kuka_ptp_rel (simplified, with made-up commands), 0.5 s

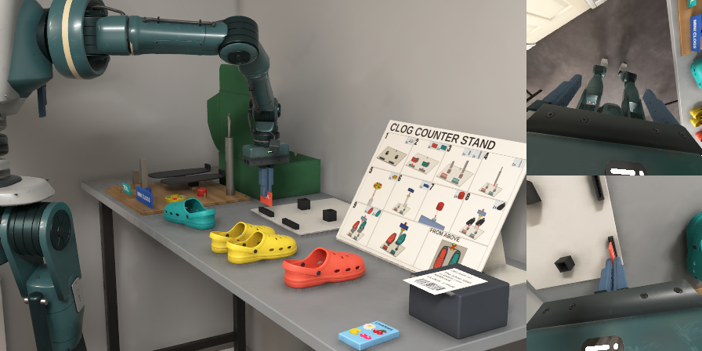R joints 88 79 -126 80 -82 53 -37, 370 -551 867, 1 1 -100, -58 81 0, 2. L joints 107 24 -100 132 -81 78 -75, 271 51 1077, 0 0 -100, 0 -100 0, 110. Torso joints 491. Base. Camera -1426 -807 1294, 97 14 -21, 14 -99 -1

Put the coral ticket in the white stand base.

R: PTP_REL {A1 -3.67, A2 -2.35, A3 -0.32, A4 -2.59, A5 2.10, A6 -3.62, A7 -0.99}
R: GRIP(0.0)
